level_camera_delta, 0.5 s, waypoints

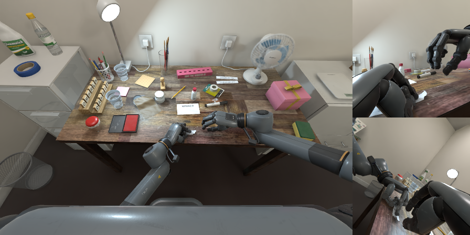R 145 565 338, -52 84 13, -82 -54 21, 14, tips 17 31 124, 25 62 125, 6 62 125, -13 41 66. L 60 624 351, 68 64 35, -9 55 -83, 0, tips 24 -44 81, 24 -48 124, 6 -44 75, -13 -40 67. Base. Head 0 55. Camera 632, 0 82 57, 100 0 0

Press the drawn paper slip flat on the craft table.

R500500500t500500500i500500500m500500500r500500500 L482483499500500500500t500500499i500500500m500500500r500500500 B500500500
